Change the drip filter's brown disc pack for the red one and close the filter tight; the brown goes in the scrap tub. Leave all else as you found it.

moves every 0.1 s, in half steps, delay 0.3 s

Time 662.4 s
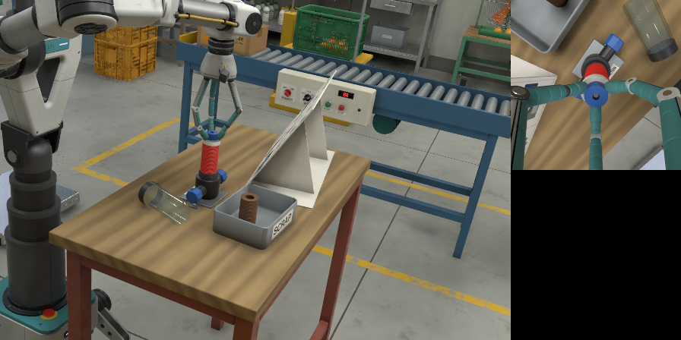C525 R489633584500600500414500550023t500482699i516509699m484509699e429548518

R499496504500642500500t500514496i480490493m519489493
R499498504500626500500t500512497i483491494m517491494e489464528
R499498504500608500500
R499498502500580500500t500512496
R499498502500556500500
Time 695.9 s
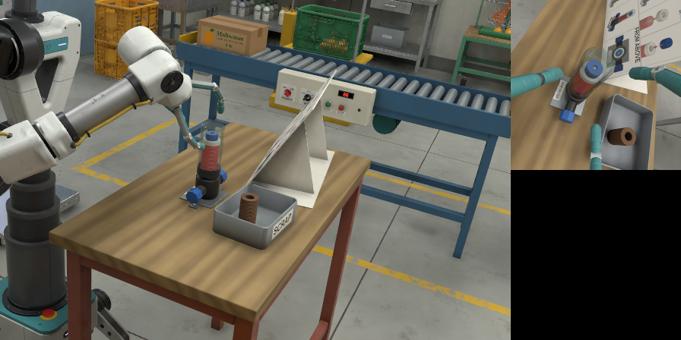C525 R483620570534575557586500449095t500446699i547527700m453527700e404608479

R523480556449502529500
R523482556449500529500e598392617
R521484556450500527500e579384620
R517486548458500524500
R515488538467500517500
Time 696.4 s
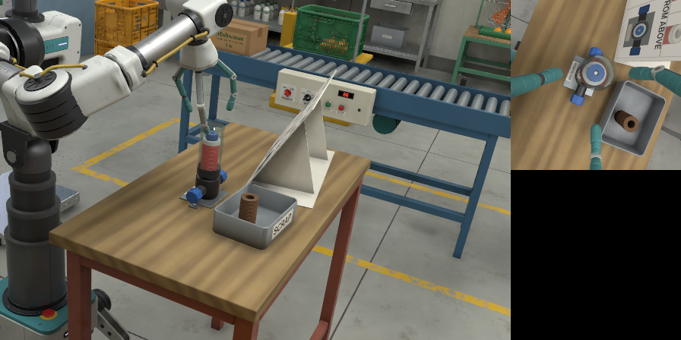C525 R487617579512597522586501449095t500446699i547527700m453527700e429583499

R508492523481500510500e513440553
R503496510e500460522
hold
hold
hold
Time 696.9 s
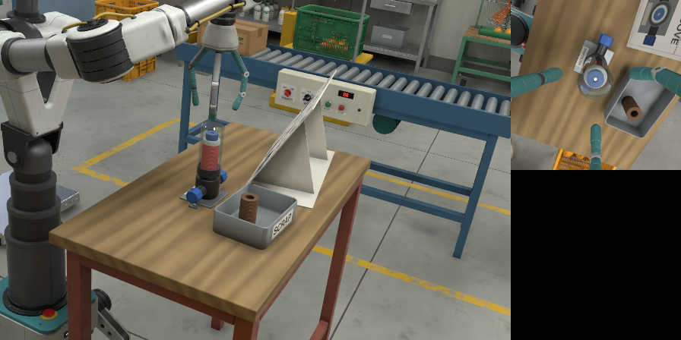C525 R489616584500600500586500449095t500446699i547527700m453527700e437566516

R499500504t500501500
R498512506498490499500t500506500i495497500m505497500e498496499
R499528504500478500500t500512500i490494500m510494500e496498494
R500546504500452500500t500512500i490494500m510494500e497508490
R499558504500428500500t500502500i497498500m503498500
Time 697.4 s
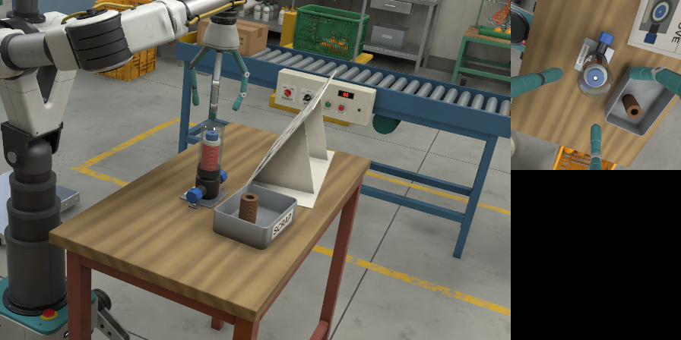C525 R489616584500600500587500450092t500448699i546526700m454526700e437566516

R499566502500410500500t500509499i489494498m511494498
R499566502500406500500t500501500i499500500m501500500
R499558502500416500500t500509499i490495499m510494499
R499546504500432500500t500498501i502501501m498501501
R499528504500456500500
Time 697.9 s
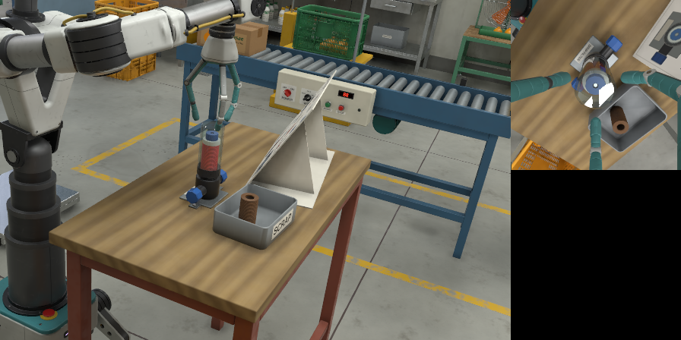C525 R489626584500600500600500490062t500462699i533519699m468519699e437571514

hold
Rt500499500i502501500m498501500
hold
hold
hold
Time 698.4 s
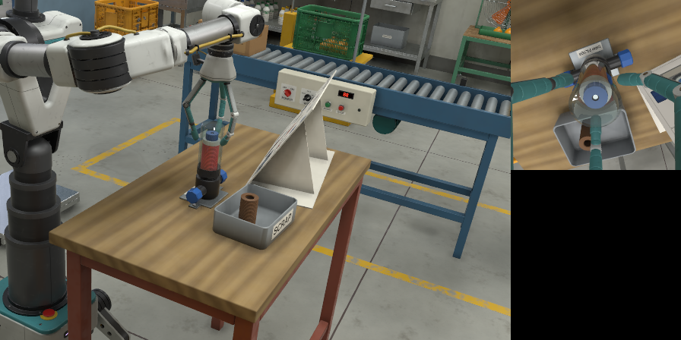C525 R489634584500600500596500528064t500461700i533519700m467519700e438575513

R499498502498502499500t500505500i495498500m504497500
R499498502498506499500
R499498504500512500500t500505500i495497500m505498500
R499498504500520500500t500506500i496497500m505498500
R499498504500538500500t500501500i496497500m505498500
R499500502500560500500t500502499i498499499m502498499
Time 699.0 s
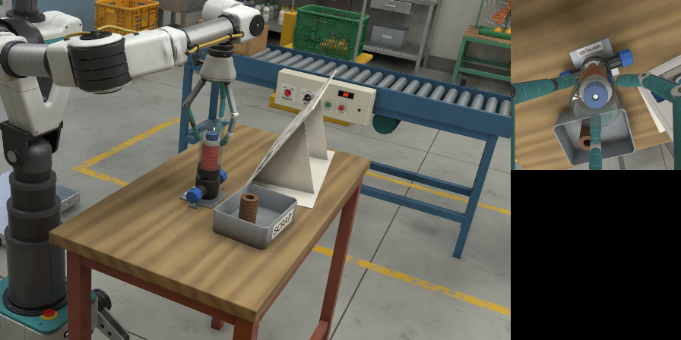C525 R489634584500600500597500524056t500465700i529517700m470517700e438575513

R499500504500586500500t500514496i482491495m516489495
R499500502500608500500t500527492i467483488m531480488
R499498502500626500500t500535488i457477482m541475482
R499498502500636500500t500534489e496480500
R499498502500642500500i459477483m540474483
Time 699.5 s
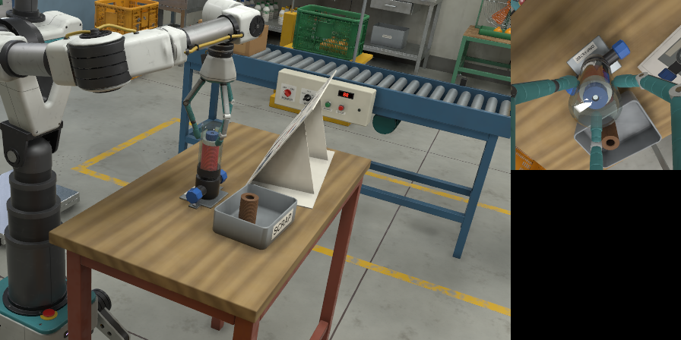C525 R489634584500600500598500480051t500468699i528516699m473517699e438574513

R499498502498644499500t500532490
R499498502498644499500m540473483
R499498502500644500500
R499498502501644498500
R499498502501646498500
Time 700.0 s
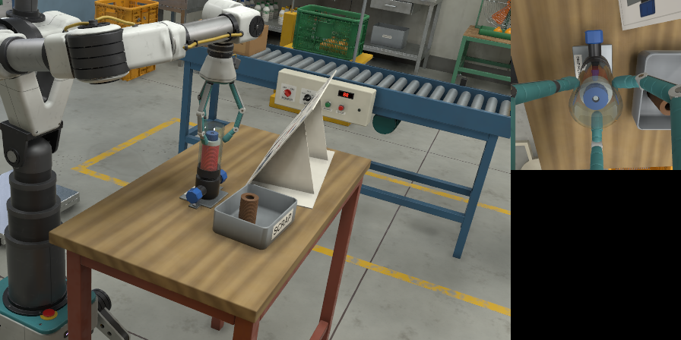C525 R489635584500600499536500407050t500468698i527516699m473517699e437570513

R499498502500646500500e494476504
R499498502500644500500
R499498504500644500500
R499498504499644497500
R499498504500644500500
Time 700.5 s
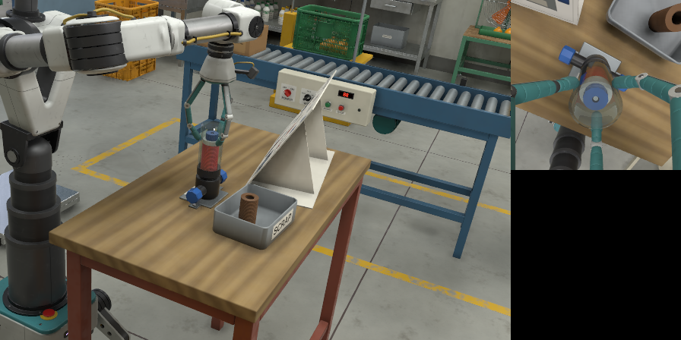C525 R489635584500600500438500422050t500469698i527516699m473517699e435566514

R499498504500644500500
R499498504500646500500i459478483m540472482e490470504
R499498504498646499500
R499498504498644499500
R500496504498644499500
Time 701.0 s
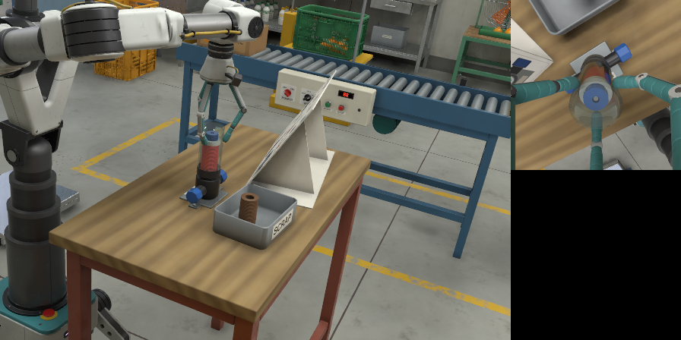C525 R489635584500600500403500524050t500469698i527516699m473517699e434561514

R501498503501644498500
R501498503501642498500
R501498503500628500500
R501498503500608500500
R501496503498582499500
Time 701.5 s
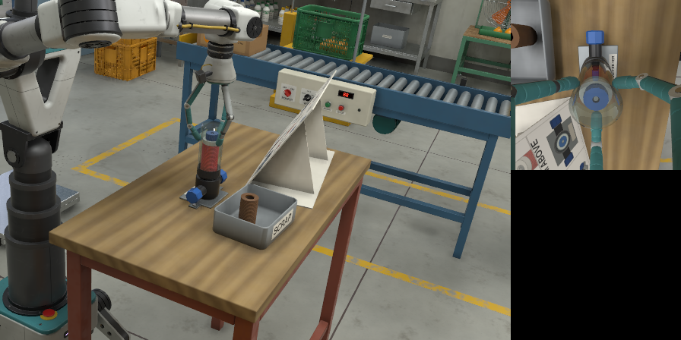C525 R489635584500600500470500595050t500469698i527516699m473517699e432554516

R501496503498558499500
R501496503498534499500
hold
hold
hold
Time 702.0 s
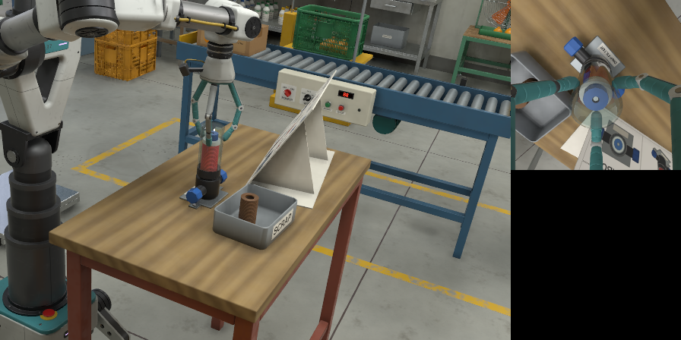C525 R489635584500600500518500598050t500468698i527516699m473517699e431551518

hold
R501496503500496500500t500516496i478488493m521485493
R501496503500494500500t500501500i500500501m500500501
R501496503500484500500t500499500i501500500m499501500
R501498503500470500500t500499500i501501500m499501500
R499498502500444500500t500499499i501501499m499501499
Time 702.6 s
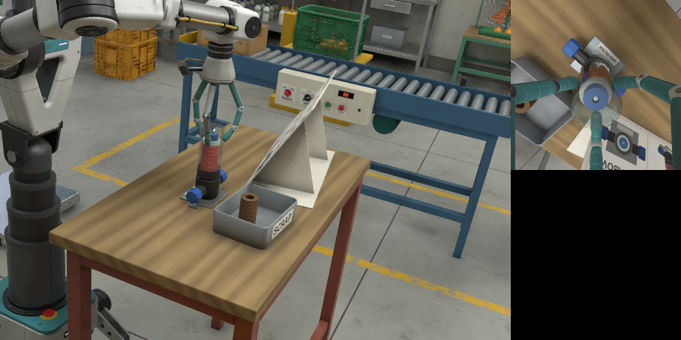C525 R489635584500600500519500598053t500467699i528517700m471517700e431551518

R499498502500418500500t500498500i501501500m498501500
R499498502498392499500i502500500
R499498502498378499500t500499500i501500500e509526493
R499500504498370499500t500501500
R499498504500366500500t500500501i501500500m499501500
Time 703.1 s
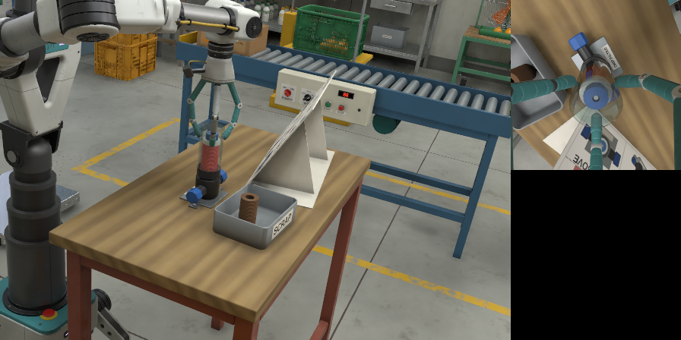C525 R489635584500600500477500597059t500464699i530519699m469519699e432554516

R499498504499364502500t500499501m498501500
R499498502499364502500
R499498502500364500500t500499500i501500500m499500500
R499498504500366500500e506526491
R497498501500366500500t500499500
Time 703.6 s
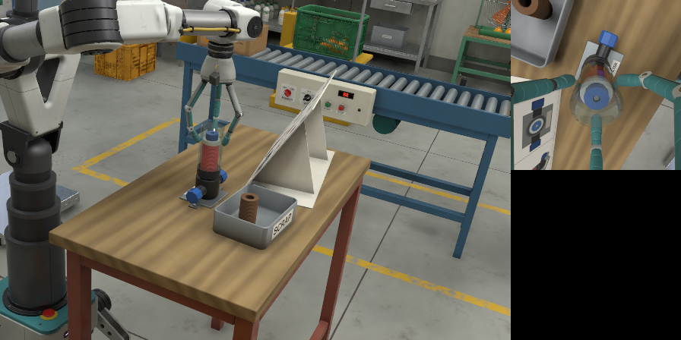C525 R489635584500600500404500528061t500463699i532519699m468519699e434560515

R499500504500366500500
R499498504500364500500
R499500504500364500500
R499498504500364500500e504518495
R499498502500366500500
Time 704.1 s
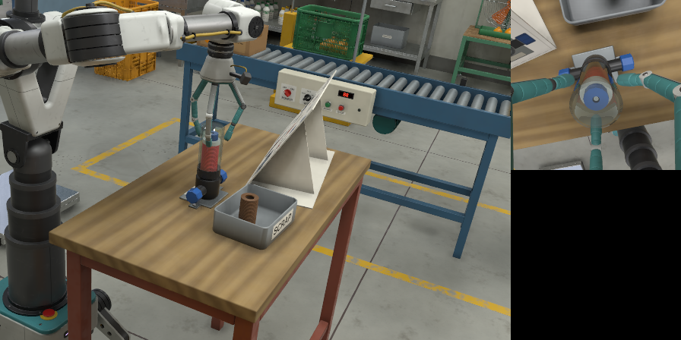C525 R489635584500600500417500444062t500462699i532518699m468519699e435565514

R499498504500366500500
R499498504500364500500
R499498502500364500500
R499498502500364500500
R499498502500366500500
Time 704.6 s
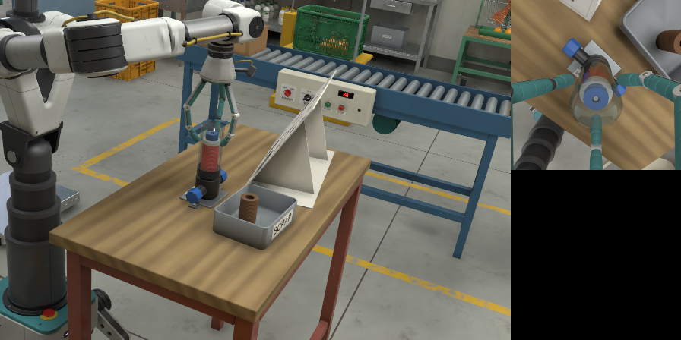C525 R489635584500600500509500400062t500462699i532518699m468519699e436569513

R499498504500366500500
R499498504500364500500
R500498504500366500500e504510501
R499498502498374499500
R499498502498388499500
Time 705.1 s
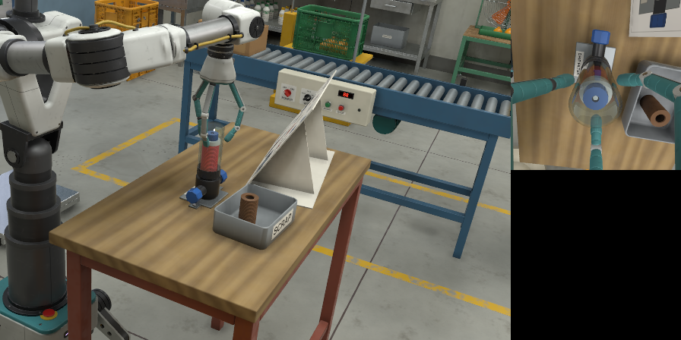C525 R489635584500600500582500443062t500462699i532518699m468519699e437574513

R499498504500412500500
R499500504500436500500
R499500504500464500500
hold
hold
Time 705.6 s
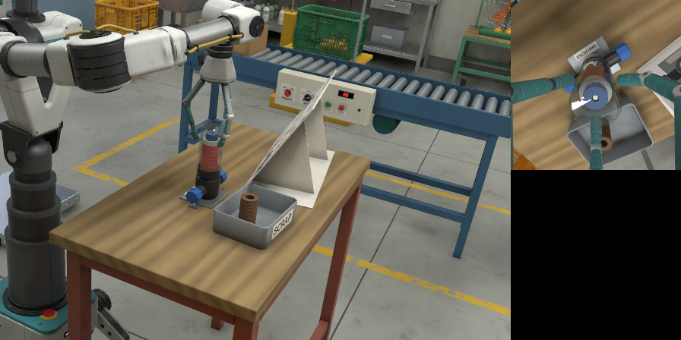C525 R489635584500600500599500515062t500462699i532518699m468519699e438575513

R499498502500498500500
hold
hold
hold
R499498504500502500500t500505500i496498500m504497500
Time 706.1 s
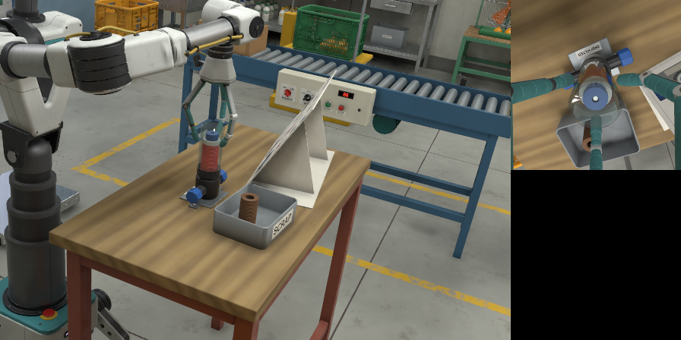C525 R489635584500600500597500522062t500462699i532518699m468519699e438576513

R499498504500506500500
R499498504498512499500t500505500i496498500m504497500
R499498502498520499500t500499500i496498500m504498500
R499498502500538500500t500506498i492495498m508495498
R499498502500560500500t500520495i476487493m523486493
R499498502500588500500t500532490i462479485m537477485
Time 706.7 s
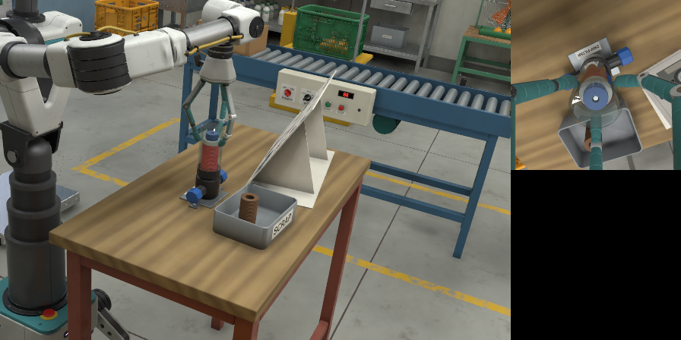C525 R489635584500600500599500515055t500465700i529516700m471517700e438575513

R499498504500608500500t500534489i458478483m540475483
R499498504500626500500
R499498502500636500500t500532490m539474483e496482500
R499498502500642500500
R499496502500644500500
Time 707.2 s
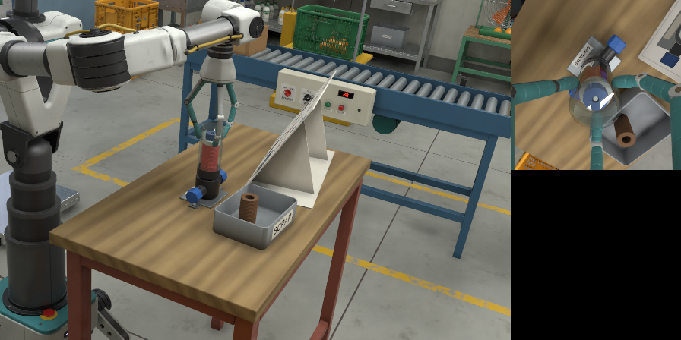C525 R489635584500600500590500457050t500468698i527516699m473517699e437574513

R499498502500644500500
R499498502500644500500
R499498502500644500500
R499498502500644500500
R499498502500644500500
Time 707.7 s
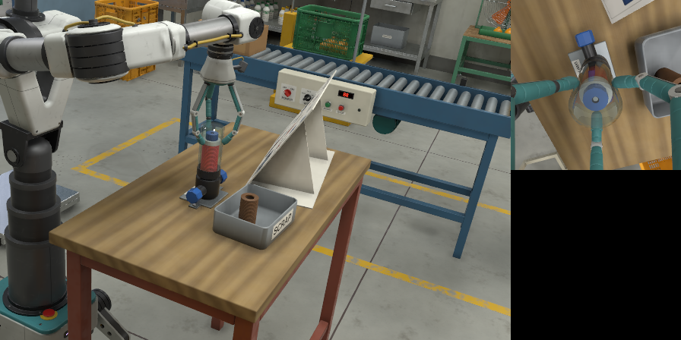C525 R489635584500600500499500400050t500468698i527516699m473517699e436570513

R499498504498644499500m539473483e491472501
R499498504499646497500
R499496504499646497500
R499498504501646498500
R501498503500644500500
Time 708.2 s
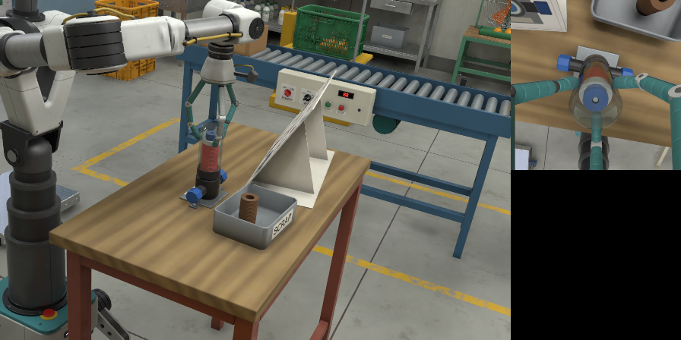C525 R489635584500600499419500441050t500468698i527516699m473517699e435565514

R500498504500644500500
R500498504500644500500e493472508
R499498504499644497500
R501498503499644497500
R501498503498644499500
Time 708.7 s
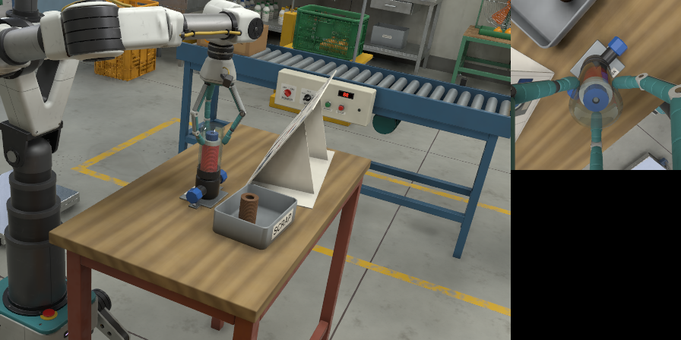C525 R489635584500600500408500540050t500469698i527516699m473517699e434560515

R501496503500642500500
R501498503500628500500
R501496503500610500500t500531491m538472483
R501496503498582499500
R501496503498558499500
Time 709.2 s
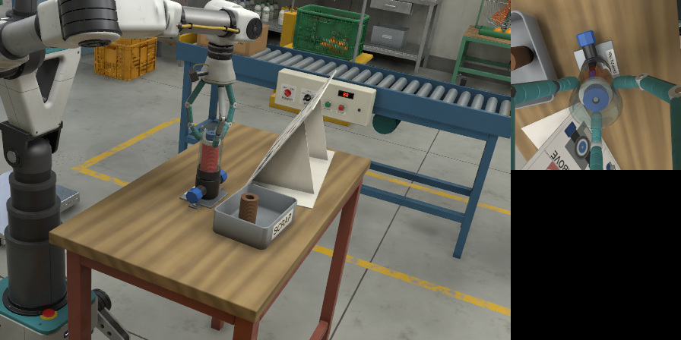C525 R489636584500600500493500600050t500468698i527516699m473517699e432554517

R501496503498532499500
hold
hold
hold
hold
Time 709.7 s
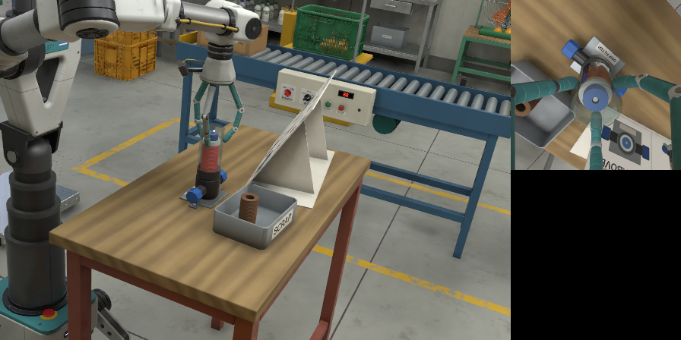C525 R489636584500600500526500597050t500468698i527516699m473516699e431551518

R499496502500498500500t500516497i478488494m520485494
R499496502500494500500t500501500i500500501m500500501
R499496502500484500500t500499500i501500500m499500500
R499498502500470500500t500499500i501501500m499501500
R501498503498444499500t500499499i501500499m499501499e502510494
R499498502498418499500t500498500i502500500m498501500
R499498502498392499500t500498500
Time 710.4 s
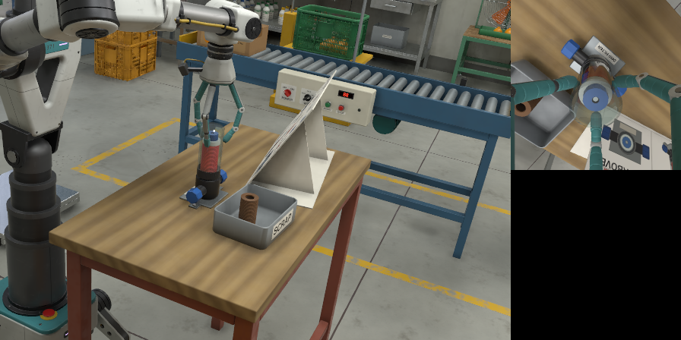C525 R489635584500600500521500598055t500466699i529517700m471517700e431552517

R499500502500376500500t500499500i501500500
R499500502499368502500i501501500m499501500
R499498504499364502500i501501500m499501500
R499498504500364500500t500499501i501501500
R499498504500364500500m499500500e509526495
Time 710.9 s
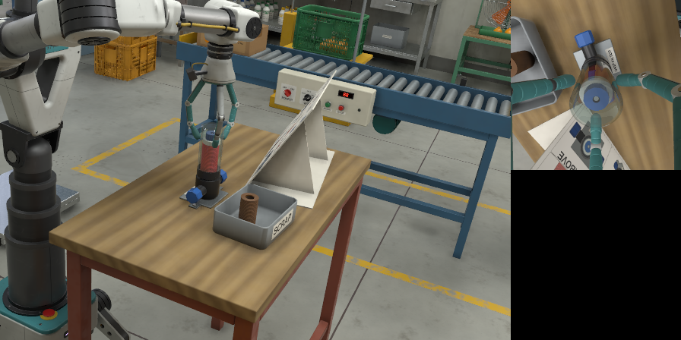C525 R489635584500600500448500585059t500464698i531518699m469518699e433557516

R499498502500364500500t500499501
R499498504500362500500
R499498504500362500500
R499498504500362500500
R499498502500364500500
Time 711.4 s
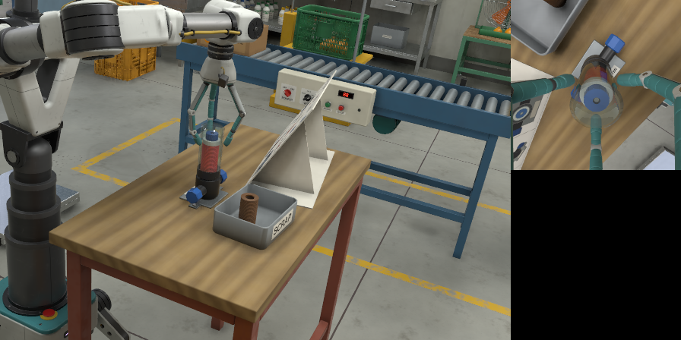C525 R489635584500600500401500514062t500463699i532519699m468519699e434562514

R499498504500364500500
R499498504500364500500e503516497
R499500504500362500500
R499498502500362500500
R499498502500362500500
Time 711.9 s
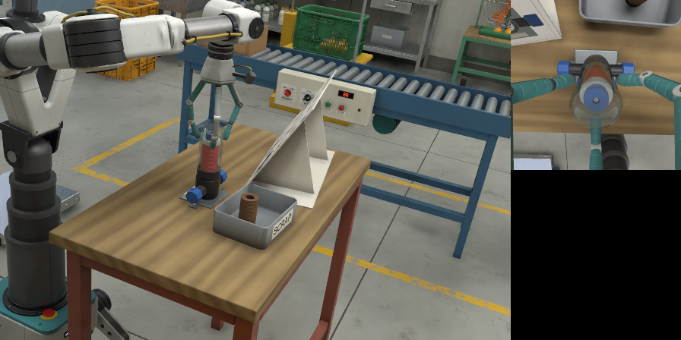C525 R489635584500600500434500425062t500462699i532519699m468519699e436568513

R499498502500364500500
R499498504500364500500
R499498504500364500500
R499498504500362500500
R499500502500362500500
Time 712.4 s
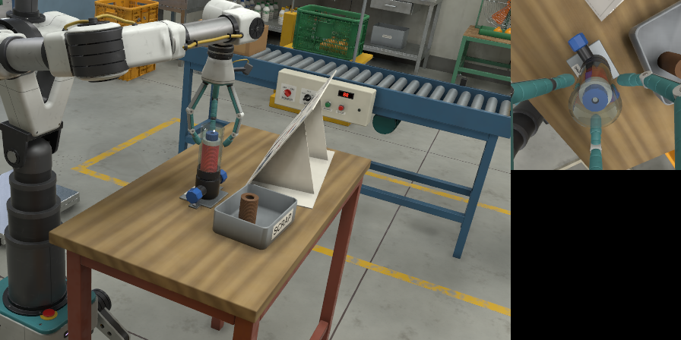C525 R489635584500600500536500407062t500462699i532519699m468519699e437571513

R499498502500364500500
R499498504500374500500e504510501
R499498504498388499500
R499498504498412499500
R499498502500436500500
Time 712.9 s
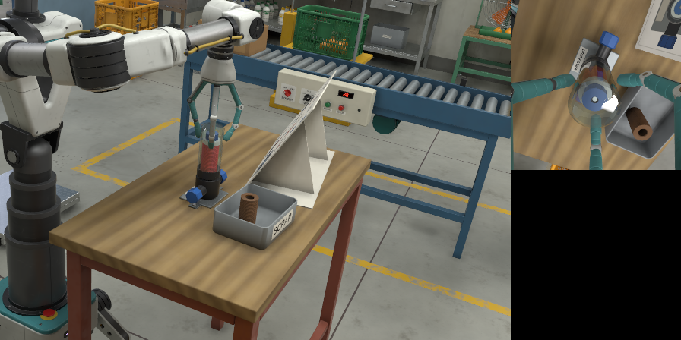C525 R489635584500600500595500468062t500462699i532519699m468519699e438575513

R499498502500462500500
hold
hold
hold
hold
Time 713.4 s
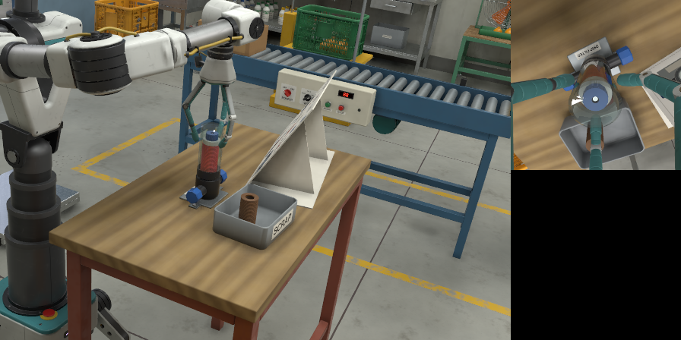C525 R489635584500600500598500522062t500462699i532519699m468519699e438576513

R499498504500502500500t500503500i498498500m502499500
R499498504500506500500t500505500i496497500m504498500
R499498504500512500500t500505500
R499498504500520500500t500500501i496498500m504497500
R499498502500538500500t500499500i499500500m504497500
R499500502500560500500t500508498i491496498m508495498
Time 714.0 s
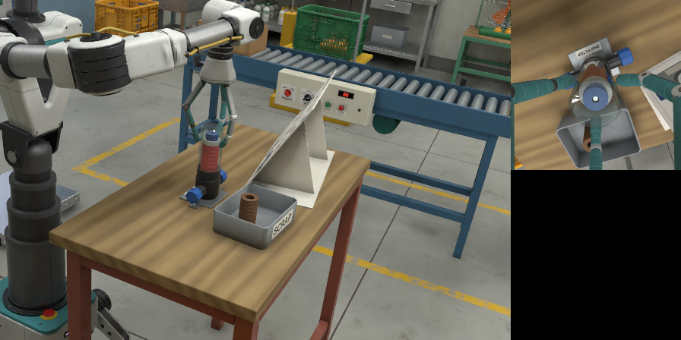C525 R489635584500600500598500520056t500465700i530517700m470517699e438576513

R499500502500586500500t500521494i475487492m524486492
R499500504500608500500t500532490i461478485m538477485
R499498504498626499500t500534489i458477482m540474482
R499498502500636500500i459477483e496480500
R499498502500642500500
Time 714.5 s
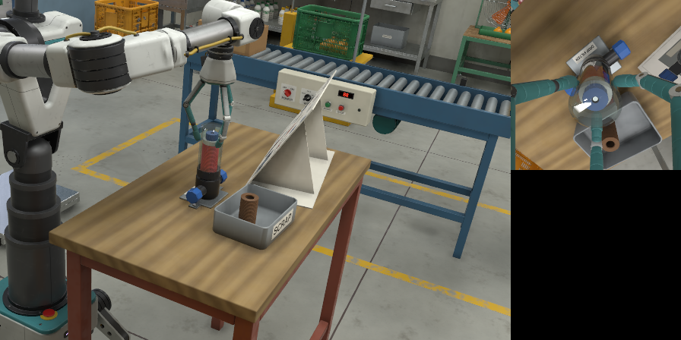C525 R489636584500600500598500482051t500467699i528515699m473517699e438575513

R499498502500644500500t500532490
R499498502500644500500
R499498502500644500500
R499498502500644500500
R499498504500644500500
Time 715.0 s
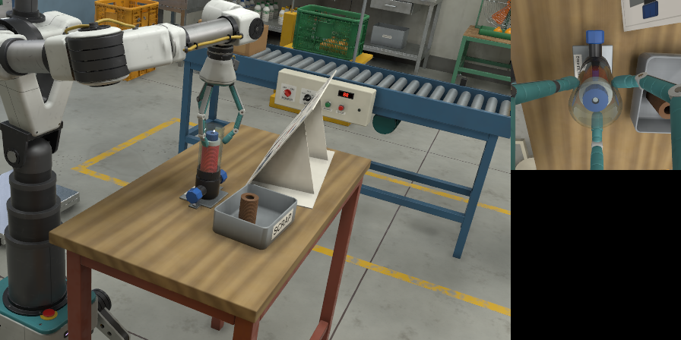C525 R489636584500600500539500408050t500468698i527515699m473517699e437571513

R499498504500646500500
R499498504498646499500i459478483e493476501
R499498502498644499500
R499498504498644499500
R499498502501644498500
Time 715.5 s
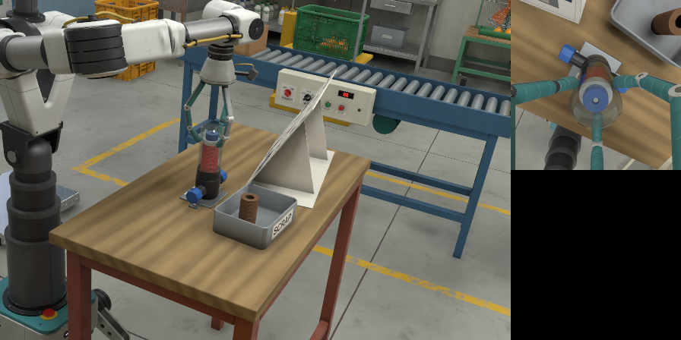C525 R489636584500600500433500426050t500468698i527515699m473518699e436567513

R499498502501644498500
R499498502501644498500e493474506
R500498504500646500500
R500498504500646500500
R501498503500646500500
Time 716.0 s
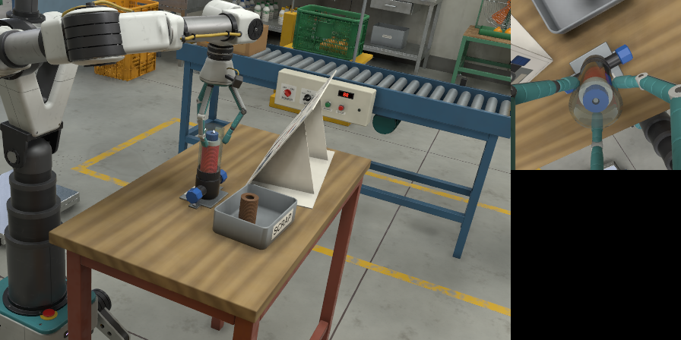C525 R489636584500600500400500510050t500469698i527516699m473518699e434562514

R499498502498644499500i458478482m539472482
R500498504498642499500e488466508
R501498503498628499500
R501498503500608500500
R501496503500580500500
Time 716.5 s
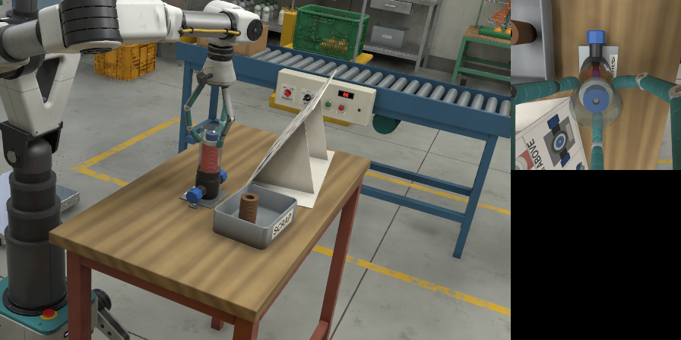C525 R489636584500600500458500591050t500469698i527516699m473518699e433556516

R501496503500556500500
R501496503498532499500
R501496503498516499500
hold
hold
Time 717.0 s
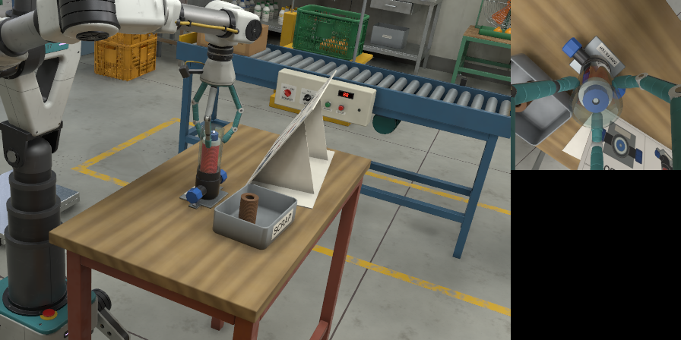C525 R489636584500600500522500597050t500468698i527516699m473517699e431552517

hold
R501496503500498500500t500524494i467483489m530479489
R501496503500494500500t500508498i489494497m511493497
R501498503500484500500t500499500i501500500m499500500
R501498503498470499500t500499500i501501500m499501500
R499498502498444499500t500499500i501501500m499501500
